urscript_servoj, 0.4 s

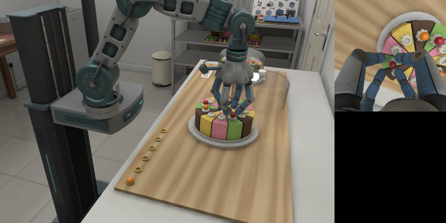R joints 58 -73 22 88 0 70 -58, 548 -31 143, 1 0 -100, 28 96 0, 33, tips 0 -26 158, 26 0 158, 0 26 158, -26 0 158. Torso joints 585. Base. Camera 622 -848 574, -29 82 -49, 94 33 0
servoj([1.0083, -1.2756, 0.3803, 1.5332, 0.0026, 1.2215, -1.0193])
rq_move(202)
set_thumb([0.000, -0.026, 0.158])
set_index([0.026, 0.000, 0.158])
set_middle([0.000, 0.026, 0.158])
set_ring([-0.026, 0.000, 0.158])
set_torso([0.585])
set_base([0.000, 0.000, 0.0000])

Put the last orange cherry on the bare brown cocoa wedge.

servoj([1.2183, -1.3251, 0.2058, 1.7532, -0.0006, 1.1790, -1.1755])
rq_move(201)
set_thumb([0.000, -0.026, 0.157])
set_middle([0.000, 0.027, 0.158])
set_ring([-0.026, 0.000, 0.157])
